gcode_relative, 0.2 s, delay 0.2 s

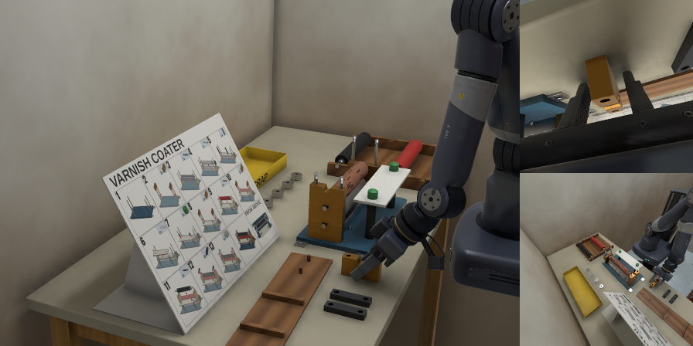R 322 255 16, 62 0 -78, 1 100 1, 44. Base. Camera 14 1480 705, 37 -85 -37, -92 -40 2

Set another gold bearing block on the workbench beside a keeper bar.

G91 G1 X-1.7 Y-0.1 Z7.8 A0.2 B7.2 C-0.1 S44.0
